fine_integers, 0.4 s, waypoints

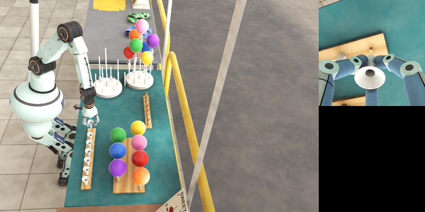R 211 -289 74, 0 -1 -100, 84 55 0, 11, tips 0 -15 146, 10 6 146, -12 7 146. Base. Camera 143 -1703 1435, 26 72 -65, 96 -27 8
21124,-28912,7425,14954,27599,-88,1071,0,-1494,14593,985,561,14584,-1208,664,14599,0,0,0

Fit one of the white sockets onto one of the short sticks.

21919,-24874,13937,16567,26710,-58,38,0,-457,14107,-307,-140,13793,93,-124,13808,-3,-1,0
